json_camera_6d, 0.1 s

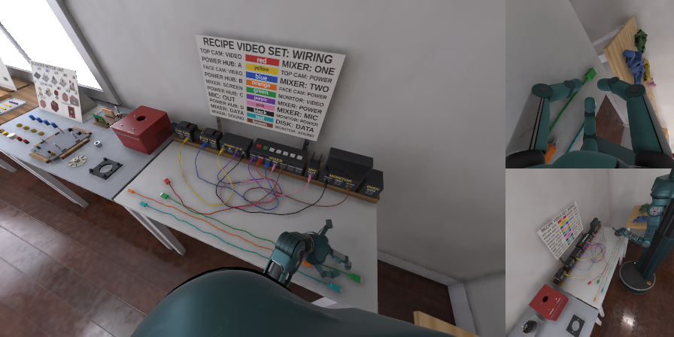R 289 324 628, 78 60 19, -10 42 -90, 29, tips 0 -23 152, 20 11 152, -20 11 152. Base. Head -18 50. Camera 734, 0 -65 -76
{"arm": {"position": [0.289, 0.324, 0.628], "rotation": [0.623, -0.683, -0.381, -0.095, 0.417, -0.904], "gripper": 0.029, "thumb": [0.000, -0.023, 0.152], "index": [0.020, 0.011, 0.152], "middle": [-0.020, 0.011, 0.152]}, "base": [0.000, 0.000, 0.000], "head": [-0.308, 0.869]}

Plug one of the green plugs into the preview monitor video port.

{"arm": {"position": [0.294, 0.327, 0.627], "rotation": [0.621, -0.683, -0.384, -0.101, 0.417, -0.903], "gripper": 0.029, "thumb": [0.000, -0.023, 0.152], "index": [0.020, 0.011, 0.152], "middle": [-0.020, 0.012, 0.153]}, "base": [0.000, 0.000, 0.000], "head": [-0.308, 0.869]}
